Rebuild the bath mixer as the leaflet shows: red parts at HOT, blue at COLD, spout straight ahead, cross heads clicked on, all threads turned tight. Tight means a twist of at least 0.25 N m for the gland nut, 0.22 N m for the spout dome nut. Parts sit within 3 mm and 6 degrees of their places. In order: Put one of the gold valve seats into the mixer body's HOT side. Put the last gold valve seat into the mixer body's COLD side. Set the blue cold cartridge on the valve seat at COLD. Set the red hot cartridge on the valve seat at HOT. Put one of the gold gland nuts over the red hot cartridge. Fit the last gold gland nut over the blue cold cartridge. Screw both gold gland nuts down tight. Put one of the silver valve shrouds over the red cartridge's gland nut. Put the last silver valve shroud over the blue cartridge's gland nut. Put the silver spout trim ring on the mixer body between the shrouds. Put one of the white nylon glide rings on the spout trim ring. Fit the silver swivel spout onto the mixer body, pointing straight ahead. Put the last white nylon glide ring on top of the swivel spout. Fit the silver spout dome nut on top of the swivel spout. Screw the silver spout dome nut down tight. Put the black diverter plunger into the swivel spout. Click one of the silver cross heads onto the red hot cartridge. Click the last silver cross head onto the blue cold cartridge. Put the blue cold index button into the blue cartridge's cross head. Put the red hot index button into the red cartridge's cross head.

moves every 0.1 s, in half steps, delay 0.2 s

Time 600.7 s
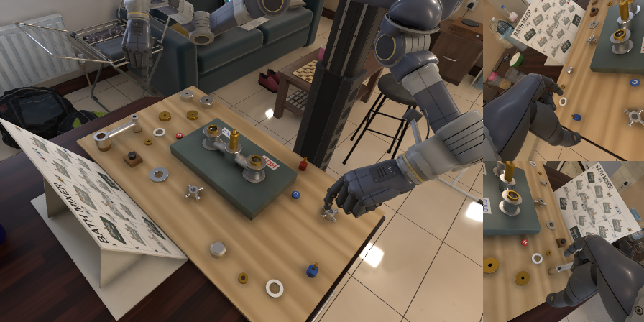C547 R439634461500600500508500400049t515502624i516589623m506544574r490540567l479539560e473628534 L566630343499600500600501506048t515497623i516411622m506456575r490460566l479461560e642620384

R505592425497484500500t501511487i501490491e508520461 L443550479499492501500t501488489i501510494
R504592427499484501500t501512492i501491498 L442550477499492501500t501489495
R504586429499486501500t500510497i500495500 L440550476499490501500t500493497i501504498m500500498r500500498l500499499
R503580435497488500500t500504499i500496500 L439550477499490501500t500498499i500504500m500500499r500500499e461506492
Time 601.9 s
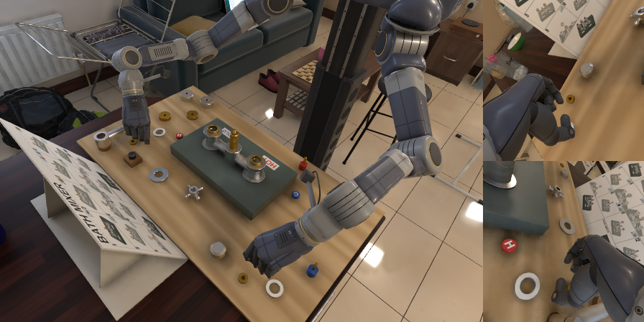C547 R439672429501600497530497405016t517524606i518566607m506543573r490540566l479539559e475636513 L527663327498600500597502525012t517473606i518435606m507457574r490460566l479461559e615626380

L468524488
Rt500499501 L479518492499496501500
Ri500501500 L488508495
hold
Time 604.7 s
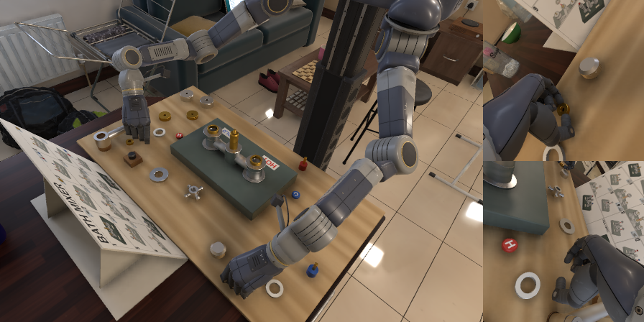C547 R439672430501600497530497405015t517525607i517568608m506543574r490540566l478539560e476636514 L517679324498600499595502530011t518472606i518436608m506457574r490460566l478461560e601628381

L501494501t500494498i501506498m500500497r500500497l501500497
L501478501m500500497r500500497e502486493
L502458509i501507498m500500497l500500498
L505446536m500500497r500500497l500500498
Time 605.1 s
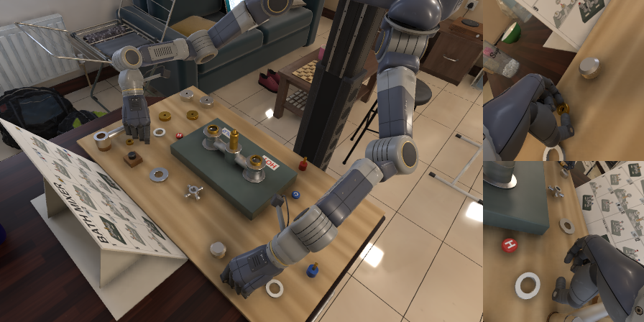C547 R439672430501600497530497405015t517525607i517568608m506543574r490540566l478539560e476636514 L517678324498600499595502530009t518470606i518436607m506456570r490460562l479461556e601627381

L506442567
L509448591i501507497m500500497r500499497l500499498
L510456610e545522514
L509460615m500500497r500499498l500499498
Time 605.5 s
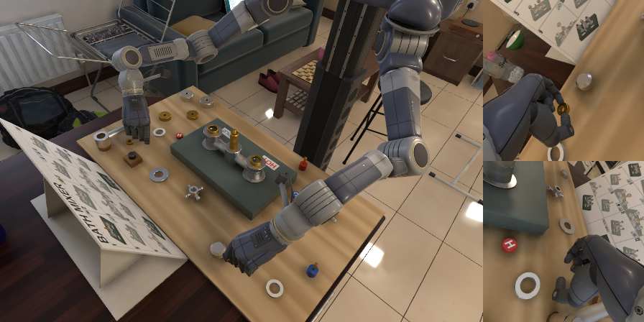C547 R439672430501600497530497405015t517525607i517568608m506543574r490540566l478539560e476636514 L518667333498600499595503530009t518470606i518437608m506456567r490460559l479461554e608628381

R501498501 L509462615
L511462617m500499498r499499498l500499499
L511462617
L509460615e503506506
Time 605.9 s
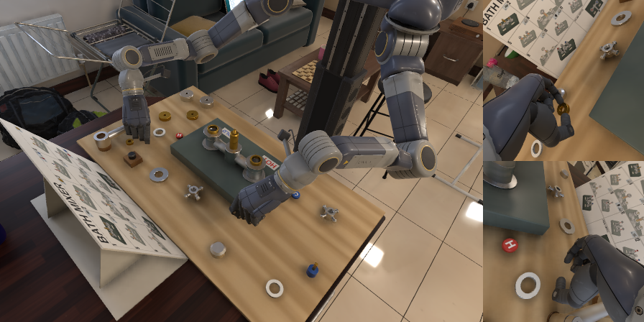C547 R439672430501600497530497405015t517525607i517568608m506543574r490540566l478539560e476636514 L520658358497600498595503530009t518470606i518437608m506456564r490459557l479459552e617633384

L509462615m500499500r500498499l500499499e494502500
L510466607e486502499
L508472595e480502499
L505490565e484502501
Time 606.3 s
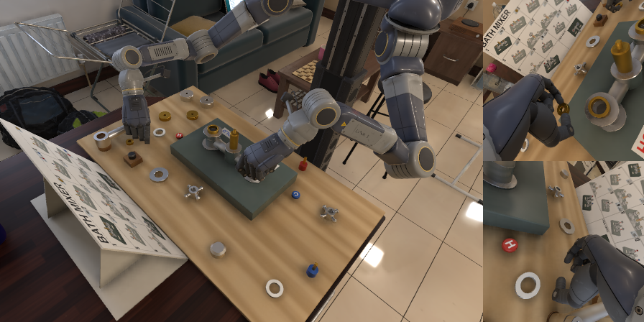C547 R439672430501600497530497405015t517525607i517568608m506543574r490540566l478539560e475636514 L522650383497600499595503530010t518470606i518437608m506455563r490457556l478458551e618636387

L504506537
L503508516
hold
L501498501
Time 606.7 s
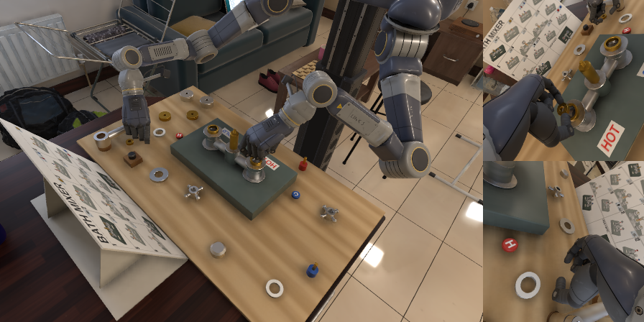C547 R439672430501600497530497405015t517525607i517568608m506543574r490540566l478539560e475636514 L523649395498600499595502530010t518470606i518437608m506455563r490457555l478458551e616637387

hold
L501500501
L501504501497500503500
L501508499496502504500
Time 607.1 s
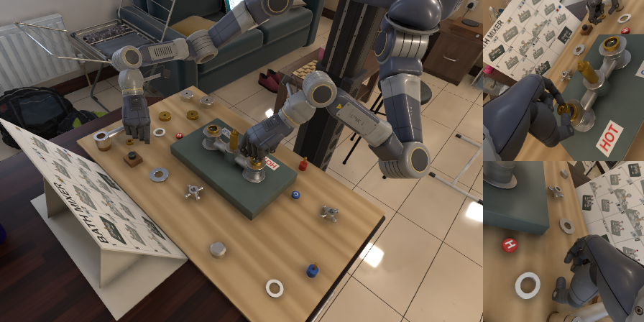C547 R439672430501600497530497405015t517525607i517568608m506543574r490540566l478539560e475636514 L523649395498600499595502530010t518470606i518437608m506455563r490457555l478458551e616637387

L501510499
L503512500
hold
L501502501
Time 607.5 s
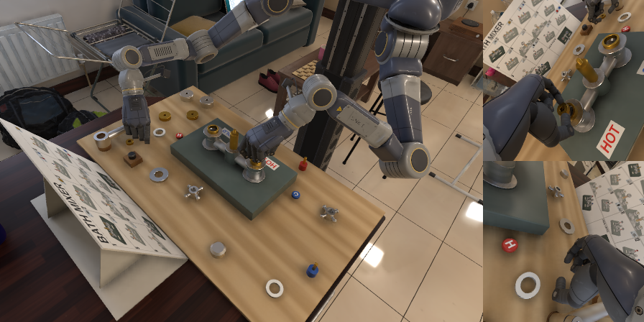C547 R439672430501600497530497405015t517525607i517568608m506543574r490540566l478539560e475636514 L523651394496600497596504529010t518470606i518437608m506455563r490457555l478458551e617638389

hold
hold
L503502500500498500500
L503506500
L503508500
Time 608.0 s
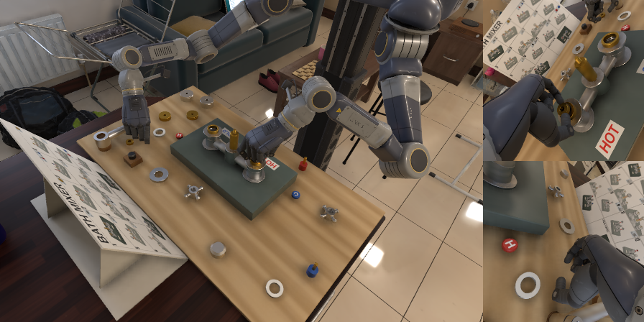C547 R439672430501600497530497405015t517525607i517568608m506543574r490540566l478539560e475636514 L523652394496600497595504529010t518470606i518437608m506455563r490457555l478458551e617639389

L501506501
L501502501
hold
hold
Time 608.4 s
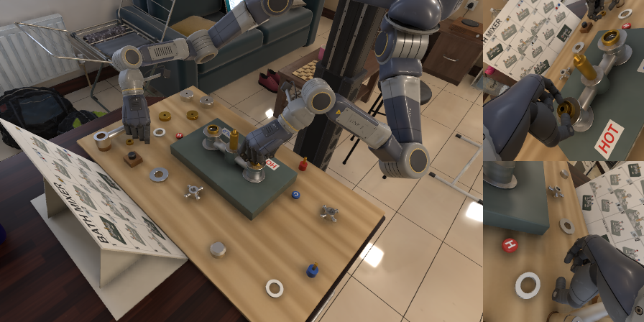C547 R440672430501600497530497405015t517525607i517568608m506543574r490540566l478539560e475636514 L523653394496600497595504530010t518470606i518437608m506455563r490457555l478458551e618640390

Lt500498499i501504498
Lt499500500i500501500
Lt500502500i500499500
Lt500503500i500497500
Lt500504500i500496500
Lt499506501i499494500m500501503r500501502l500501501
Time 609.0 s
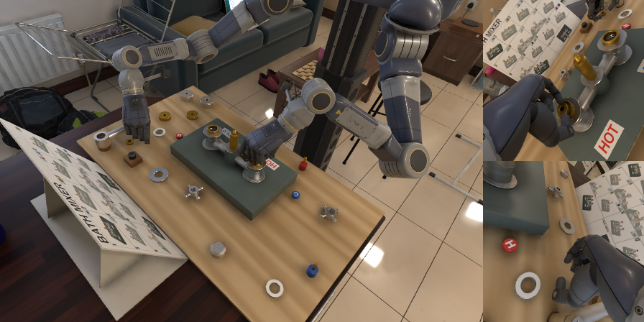C547 R439672430501600497530497405015t517525607i517568608m506543574r490540566l478539560e475636514 L523653394496600497595504530011t517471606i518436608m506455563r490457555l478458551e618640390

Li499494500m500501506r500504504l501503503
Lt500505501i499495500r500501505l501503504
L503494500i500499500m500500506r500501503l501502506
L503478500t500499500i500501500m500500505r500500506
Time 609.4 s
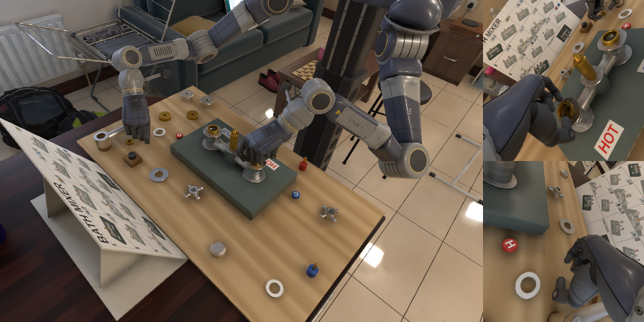C547 R439672430501600497530497405015t517525607i517568608m506543574r490540566l478539560e475636514 L523653394497600497595504530019t517477607i517429608m506456567r490459558l478460553e618640390

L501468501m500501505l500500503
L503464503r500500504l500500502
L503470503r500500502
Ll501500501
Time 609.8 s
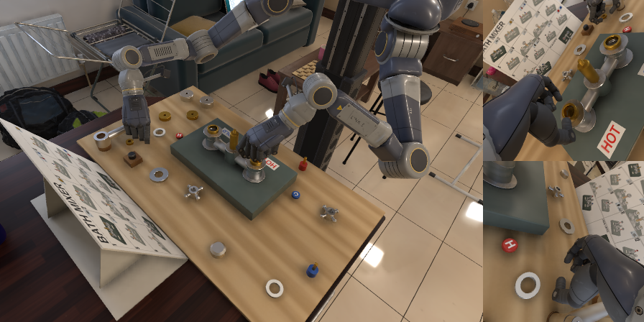C547 R439672430501600497530497405015t517525607i517568608m506543574r490540566l478539560e475636514 L523649394496600497595504530019t517477607i517430608m506456573r490460564l478461558e616638389

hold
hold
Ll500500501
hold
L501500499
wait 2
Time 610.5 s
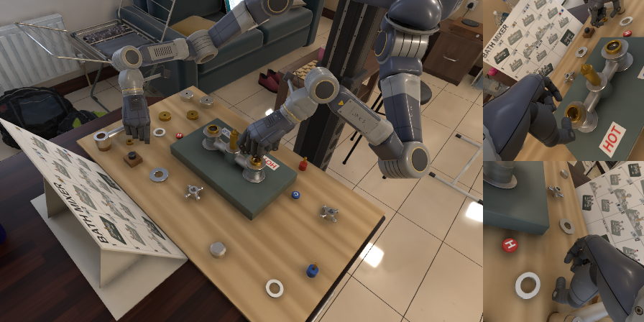C547 R439672430501600497530497405015t517525607i517568608m506543574r490540566l478539560e475636514 L523646394496600497595504530018t517476607i517430608m506457574r490460566l479461560e615636387

hold
R503476500500504503500 L512496484500502500500
R501454501500510508500 L525492462500506500500e530492497
R490444501502526523500 L539486436500508500500e544486495
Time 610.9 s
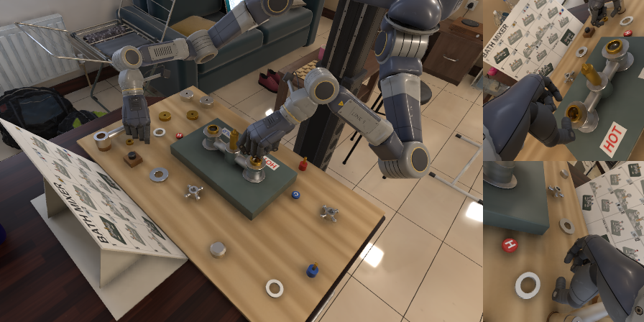C547 R439671430501600497529497404015t517525607i517568608m506543574r490540566l478539560e475636514 L523646394497600497595504530018t517476607i517430608m506457574r490460566l479461560e615636387

R476446500502544536500 L550484415500510500500e547484495
R455464498502554541500 L556482401501510499500e546480494
R441492497501556543500 L559480396501512499500
R449528497501554543500 L558480394500512497500
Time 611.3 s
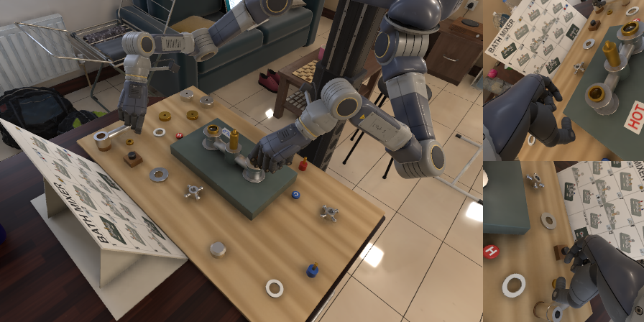C547 R434660430481598501505502400015t517525607i517568608m506543574r490540566l478539560e475636517 L532643378497600498597504524018t517476607i517430608m506457574r490460566l479461560e624634386

R469552496501548540500 L558480394500512497500
R489554497500532527500 L558480394500512497500
R500542500501516516500 L559480398500512497500e511458479
R503526503501506507500 L555482405499512499500e504456478
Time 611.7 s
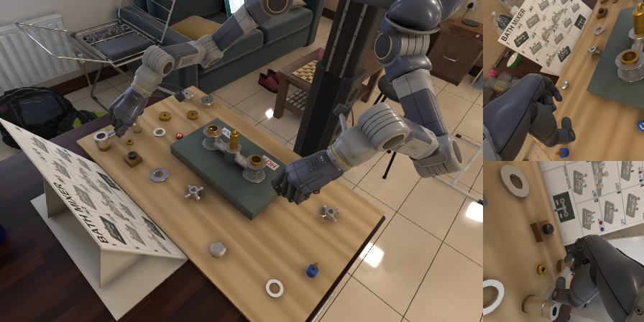C547 R424667429456589514467499405015t517525607i517568608m506543574r490540566l478539560e480641517 L544639354498600499599502515018t517476607i517430608m506457574r490460566l479461560e631629384

R501510501500502503500 L548482416499510499500e497458479
L536486438500508500500
L522490459500506500500
L512496481
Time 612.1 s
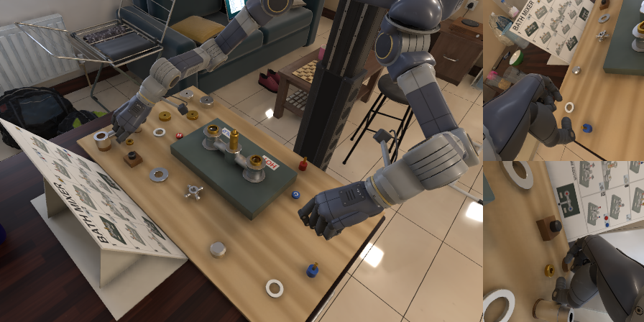C547 R424671429453587516463497407015t517525607i517568608m506543574r490540566l478539560e484644516 L555635334499600500600501506018t517476607i517430608m506457574r490460566l479461560e632620380

R501498504
hold
hold
hold
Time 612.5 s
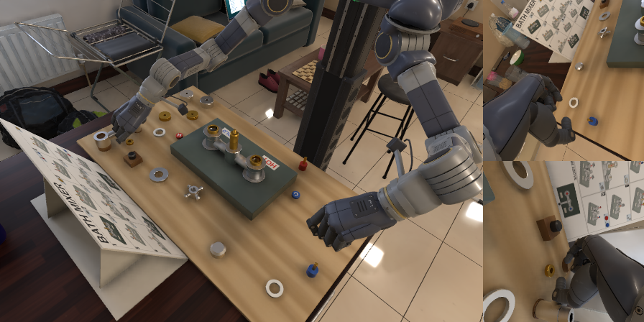C547 R424671429453587516463497407015t517525607i517568608m506543574r490540566l478539560e484644516 L557635330499600500600501504018t517476607i517430608m506457574r490460566l479461560e631617378

hold
R499500501 L498498504
hold
hold
L500498503
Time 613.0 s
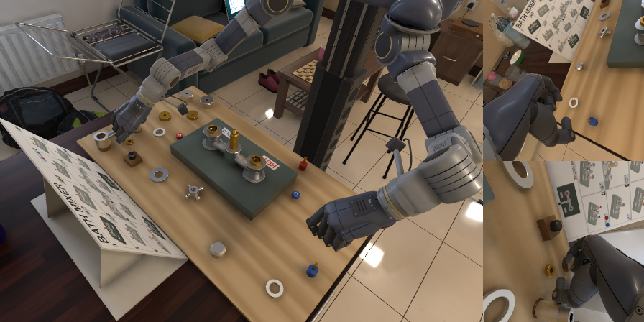C547 R424671429453587516463497407015t517525607i517568608m506543574r490540566l478539560e484644516 L557635330499600500600501504018t517476607i517430608m506457574r490460566l479461560e631617378

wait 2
R501516504
R501534507
R501534507
R501524504
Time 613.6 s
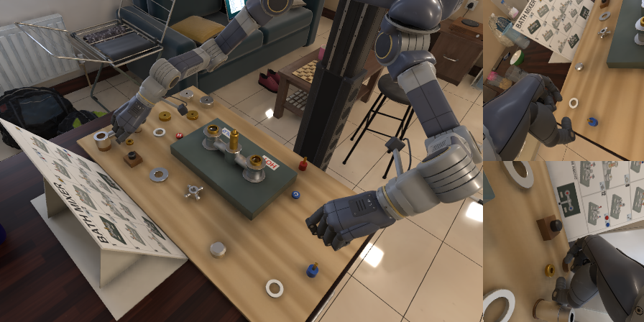C547 R424673430453587516463497407015t517525607i517568608m506543574r490540566l478539560e484645517 L557635330499600500600501504018t517476607i517430608m506457574r490460566l479461560e631617378

R501512501500500500500
hold
hold
hold
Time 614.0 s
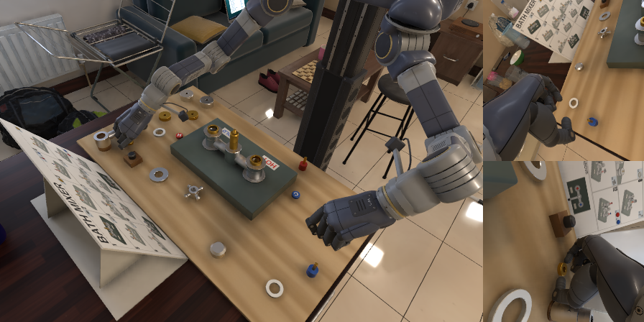C547 R424678430453587516463497407015t517525607i517568608m506543574r490540566l478539560e486647517 L557635330499600500600501504018t517476607i517430608m506457574r490460566l479461560e631617378

R500500503t501500500 Lt500500501i500499502m500500501
Lt501505508i500492510m499499511
Lt501518516i501479517m498486534
Lt501528515i504471513m499456547
Lt499529507i506476505m501442537
Lt499518501i506487500m502454516
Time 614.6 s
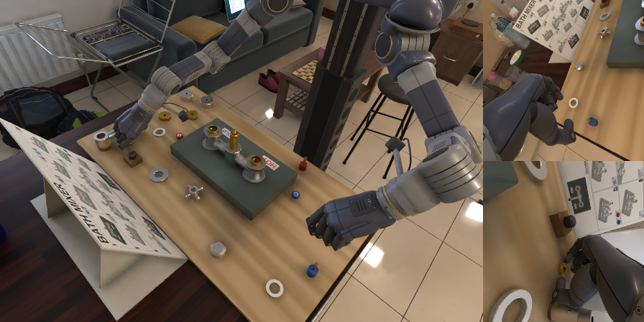C547 R424678430453587516463498407015t517525606i517568608m506543574r490540566l478539560e486647517 L557635330499600500600501504030t517483616i516419619m505456589r490460566l479461560e631617378

Lt498507500i504495500m501475502
Lt498503499
hold
hold
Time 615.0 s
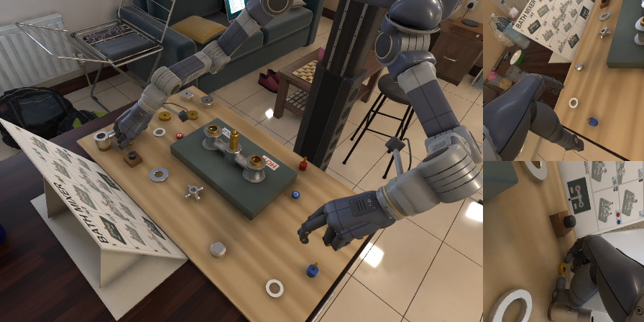C547 R424678430453587517463498407015t517525606i517568608m506543574r490540566l478539560e486647517 L557635330499600500600501504096t516511623i523394624m506398626r490460566l479461560e631617378

Rt501505500i501495500 Lt500489502i500508501m500508500
Lt500485502i500512501m500512500
Ri501495500 Li500509500m500511500
Rt500499500i500497500 Li500504498m500511499
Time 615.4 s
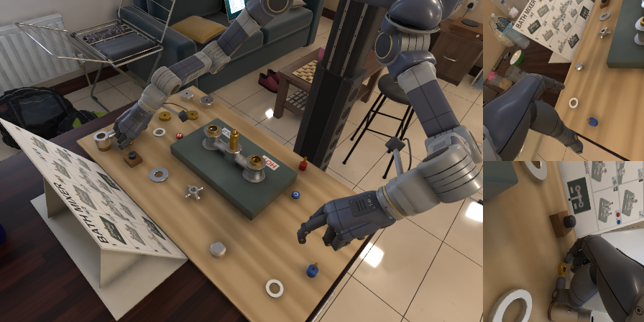C547 R424678430453587517463498407014t517526606i517568608m506543574r490540566l478539560e486647517 L557635330499600500600501504096t515510623i524398626m506396626r490460566l479461560e631617378

Rt500499499i500498499m500500499r500500499l501500499 Lt500495500i500506499m500512500
Rt500502499i500496498m500500497r500500497l501500498 Lt500499499i500510500m500512500
Rt500505498i501495497l501500497 Lt500499498i500511500m500512500
Rm500500497r500500497 Lt500493499i500511500m501512500
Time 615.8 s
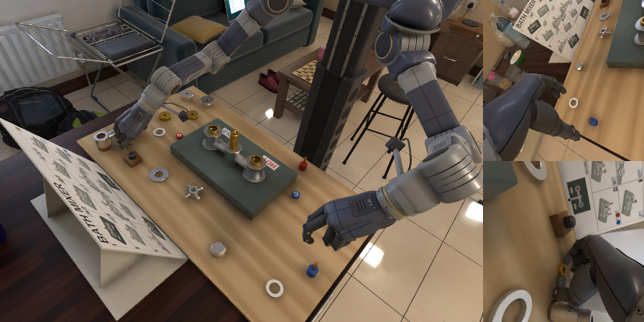C547 R424678430453587516463497407011t517528606i518564608m506543574r490540566l479539560e486647517 L557635330499600500600501504069t515495626i524410626m506412625r490460566l479461560e631617378

Ri501496499m500500497r500500497l501500497 Lt500491500i500511500m501510500
Rt500502500i500497500m500500497r500500497 Lt500490500i500505500m500505500
Rm500500497r500500497l500500498 Lt500489500i500506500m500503500
Rm500500497r500501498l500501498 Lt500490500
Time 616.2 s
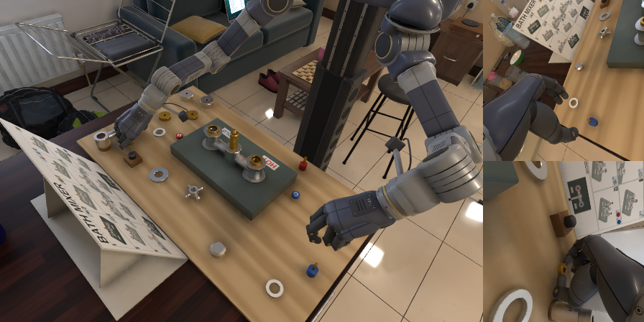C547 R424678430453587517463498407009t517530606i518563607m506543570r490540563l479539556e486647517 L557635330499600500600501504049t515489625i524424626m507427625r490460566l479461560e631617378

Rm500501498 Lt500498499i500505499m500503499l500500499
Lt500498500i500501500m500501500l500499500
R500490503i501496498r500501499 L501508501500498500500t500498500
R500470503t501503499i501495498m500500499l500500499e483486499 L501522501500492500500i500499500m500499500
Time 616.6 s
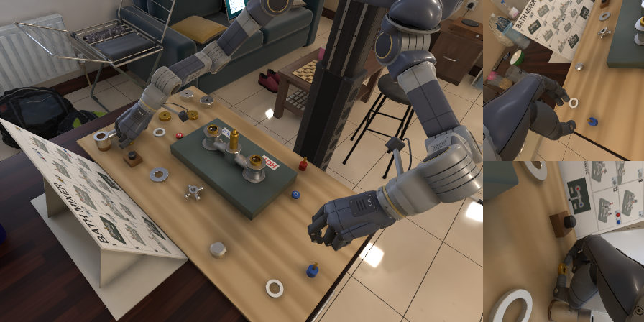C547 R424678430453587516463498407009t517530606i518564608m506544567r490540560l479540554e486647517 L557635330499600500600501504034t515479625i524430626m507430625r490460566l479461560e631617378

R508446500t500501499i500497499 L501542501500486500500
R527428500500498500500i500497499 L503560500499480501500l500501500
R557428497m500500501l500500501 L506570500499478501500
R587442495500496500500t500503499i501496499 L506570500499478501500e513542529
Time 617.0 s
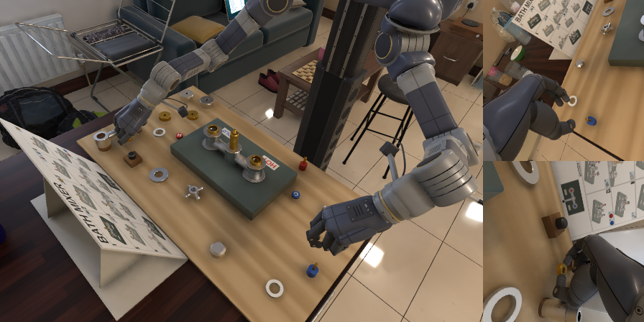C547 R424672430453587517463498407009t518530607i518563608m506544566r490541559l479541553e484645517 L557640330499600500599501510032t515477625i524430625m506430625r490460566l478460560e632620380

R607458493i501495498 L503560500500480503500
R612464493500498500500t500504498m500500499r499501499l500501499 L503542500500484503500
R615466493500496500500t500505497i501494497m500500498r499501498l500501498e507504478 L500524503
R615468493t500506497m500500497e502498472 L500510503
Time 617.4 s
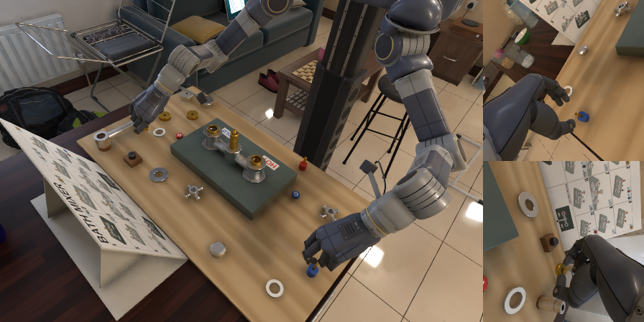C547 R441659429452587515465497406009t518530607i518563608m506544567r490541559l478541554e485646516 L558655329498600499596502526032t515477625i524430625m506430625r490460566l478461560e634630386

R615468493501498499500i501493497m500501498r500501498 L500502503499498499500
R617468492501496499500m500501498l500500499 L501498501
R612470493 L501496501500500500500
R602472494500498500500
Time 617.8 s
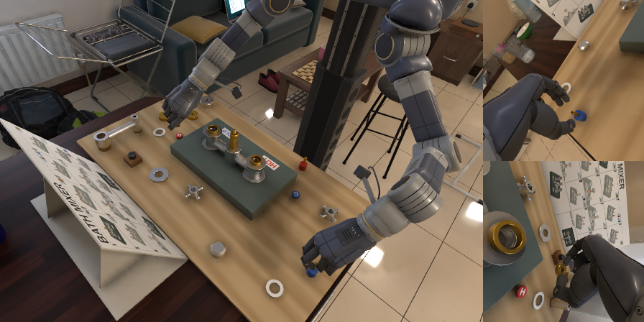C547 R466652426452587514467497406009t517530607i518563608m506545564r490542557l478542552e487647510 L558659329498600499595502530032t515477625i524430625m506430625r490460566l478461560e635632388

R580484496500498500500
R550502498
R523510501
Rt500504498i501495498
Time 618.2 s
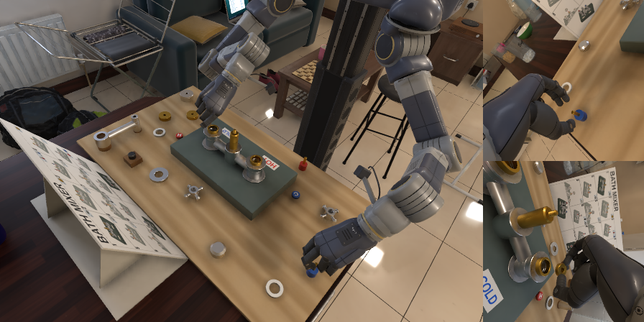C547 R487647424451587513470497405009t517530607i518563608m506545563r490543556l478542551e488646499 L558658329498600499595502530032t515477625i524430625m506430625r490460566l478461560e634632388

Rt500502498i501496498m500499501r500500501
R501500501m500499502r500499502l501500501
Rm500499503l501499502
R500500503503500497500r500499502
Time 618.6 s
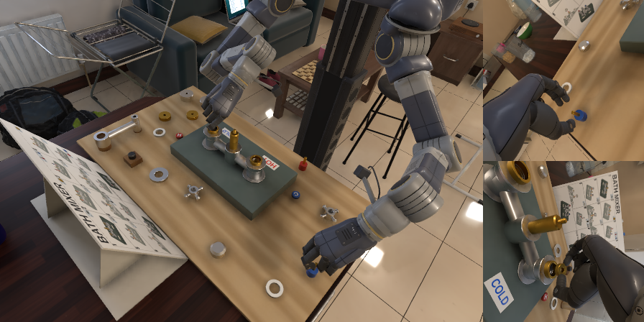C547 R490648424452587513470497405009t517530607i518563608m506545563r490543556l478542551e489646498 L558658329498600499595502530032t515477625i524430625m506430625r490460566l478461560e634632388

R497500503508500490500
R496500501511500485500
R496500501515500481500
R499500501517500480500
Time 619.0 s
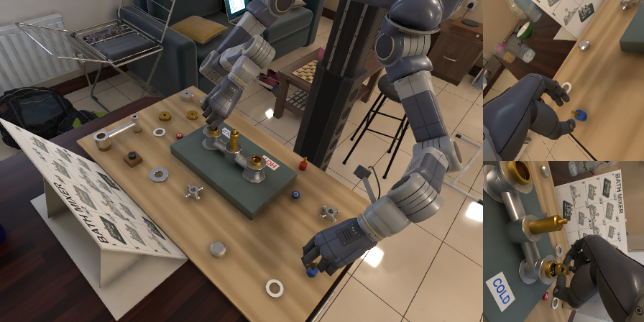C547 R490648424455588515470501405009t518530607i518563608m506544566r490542559l478541553e489646497 L558658329498600499595502530032t515477625i524430625m506430625r490460566l478461560e634632388

R499500501514500482500
R500504503508500488500
R500508503e497498503 L501498504
R500510503e497500505
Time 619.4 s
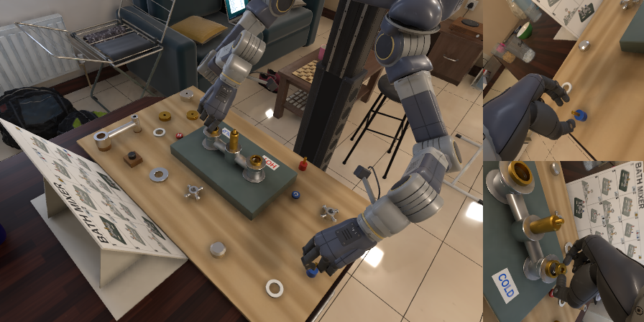C547 R490649424467591525471516406009t518530607i518563608m506544566r490542559l478541553e488643492 L558658329498600499595502530032t515477625i524430625m506430625r490460566l478461560e634632388

hold
hold
hold
R498502504497500503500
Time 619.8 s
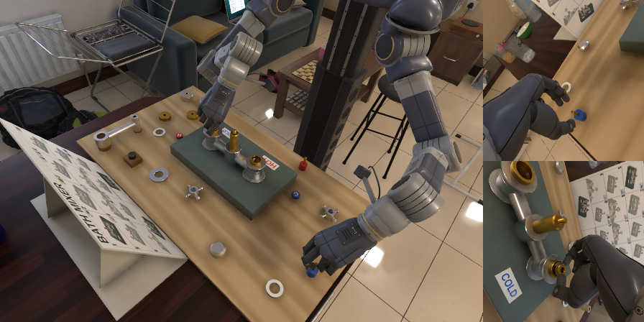C547 R490651424469591526471517406009t518530607i518563608m506544566r490542559l478541553e487643493 L558658329498600499595502530032t515477625i524430625m506430625r490460566l478461560e635632388

R498504504494500503500
R498506504494500503500
R498508504
hold
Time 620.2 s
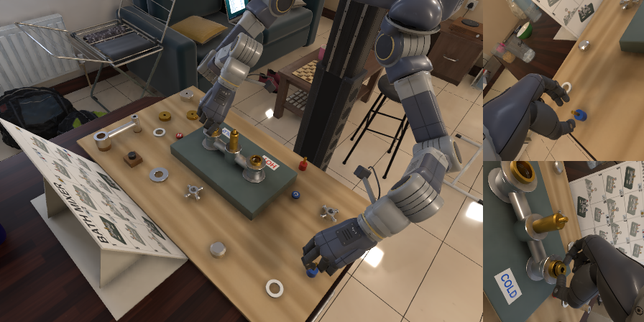C547 R490651424468592525471515406009t518530607i518563608m506544566r490542559l478541553e488644494 L558658329498600499595502530032t515477625i524430625m506430625r490460566l478461560e635632388

Rt500503499m500500501l500500501
Rt500503498
Rt500504498i501495499m500500499r500501499l500501499
Ri500496499
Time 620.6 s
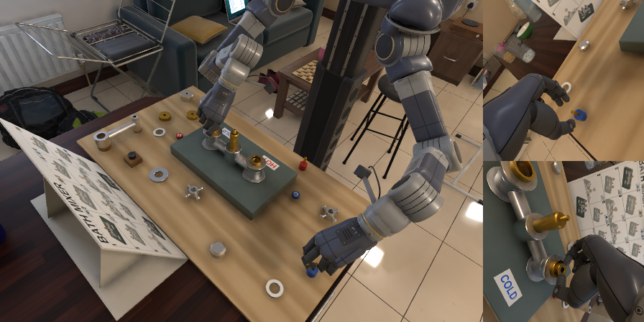C547 R490652424468592523471514405009t518530607i518563608m506544566r490542559l478540553e488645496 L558658329498600499595502530032t515477625i524430625m506430625r490460566l478461560e635632388

Rt500501500i500499500m500500499r500500499l500500499
Rt500499500i500501500m500500501r500499501l500499501
R500502503t500497500i500503500
Rt500496500i500504500
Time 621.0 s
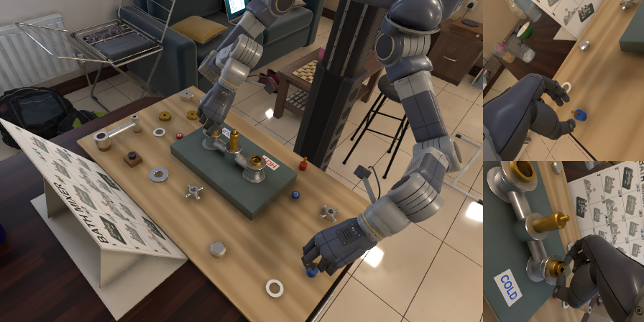C547 R490652424468592523471514405009t517530607i518563608m506544565r490542558l478541553e488645496 L558658329498600499595502530032t515477625i524430625m506430625r490460566l478461560e635632388

Rt499495500i499506501
Ri499507501m500500504r500500502l501499502
Ri499507501m500500505r500498503l501498503
R500500503i499506501m500500506r500498504 L500502503
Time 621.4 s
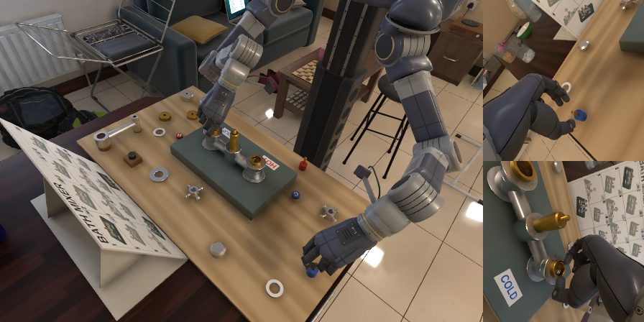C547 R490652424468592523471514405014t517525607i518565607m506544566r490541559l478540554e488645496 L558658329498600499595502530032t515477625i524430625m506430625r490460566l478461560e635632388

R500494503i499502501l501499502 L497516503
R500484503i500499500m500500503r500500502l501500502 L497534503
R500480503i500498500r500500502 L498546504
R501482504 L500548506
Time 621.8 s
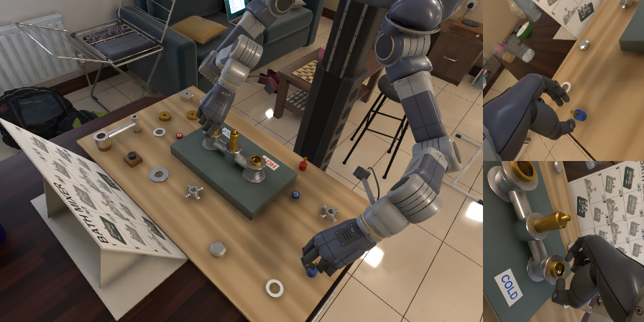C547 R490652424468592524471514405019t516523607i517572608m506544573r490539563l479538557e488645495 L558660329498600499595502530032t515477625i524430625m506430625r490460566l478461560e634633388

Ri500499500r500500502l500501501 L500538503
R500496503r500501501 L501524501
L500510503
Rt500500499l500500501
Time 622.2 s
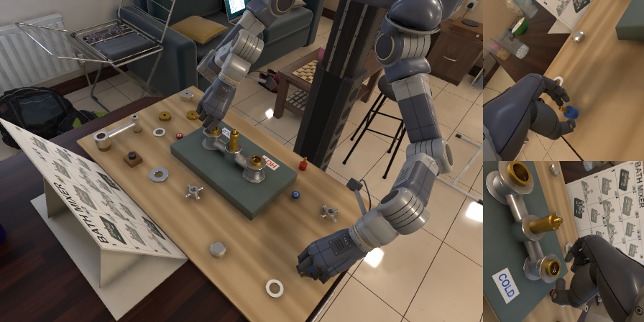C547 R490649424468592523471514405019t516523607i517570608m506544574r490539565l479538558e487643494 L557670329498600499595502530032t515477625i524430625m506430625r490460566l478461560e633637391

hold
L500498503
Lt500495500i500504500m500503500
Lt500494500m500504500
Li500505500m500504500
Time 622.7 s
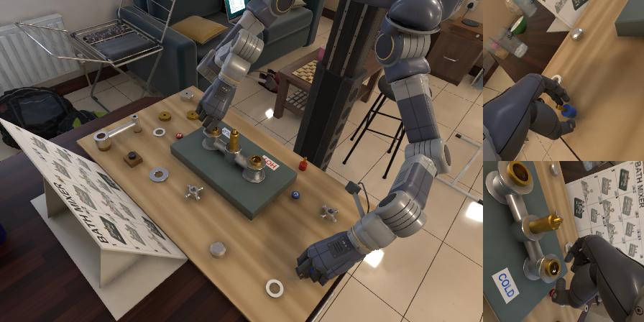C547 R490649424468592524471514405018t516524606i517570608m506544574r490540566l479539560e487643494 L557671329498600499595502530032t515477625i524430625m506430625r490460566l478461560e633638392

Lt500495500i500505500m500504500
Lt500495500i500505500m500504500
Li500505500m500504500
Lt500501500i500499500m500502501
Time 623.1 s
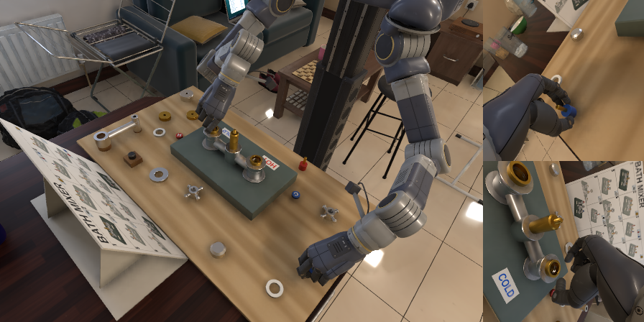C547 R490649424468592524471514405018t516524606i517570608m506544574r490540566l479539560e487643494 L557671329498600499595502530020t515471625i524436625m506435625r490460566l478461560e633638392

Lt500494498i499502499m500501499
Lt501489497i499504499m500503499r500500497l501499498
Lt501488497i499506499m500503498
R498496504 L500496503t501490497i499506498m500504498r500500497l501499497
